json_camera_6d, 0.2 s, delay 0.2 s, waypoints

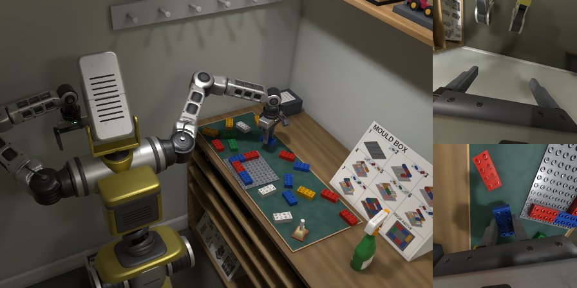R 218 -23 1865, -2 78 63, -62 48 -62, 31. L -518 -6 1644, -3 78 63, -89 27 -38, 110. Base. Camera 1216, 3 -78 -63
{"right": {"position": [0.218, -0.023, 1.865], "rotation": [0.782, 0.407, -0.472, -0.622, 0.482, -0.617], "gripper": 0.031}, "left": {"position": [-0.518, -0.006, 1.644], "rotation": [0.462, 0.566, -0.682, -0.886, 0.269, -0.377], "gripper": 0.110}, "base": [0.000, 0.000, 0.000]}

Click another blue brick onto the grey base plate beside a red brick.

{"right": {"position": [0.184, 0.033, 1.800], "rotation": [0.457, 0.567, -0.686, -0.889, 0.265, -0.373], "gripper": 0.021}, "left": {"position": [-0.518, -0.006, 1.644], "rotation": [0.462, 0.566, -0.682, -0.886, 0.270, -0.376], "gripper": 0.110}, "base": [0.000, 0.000, 0.001]}
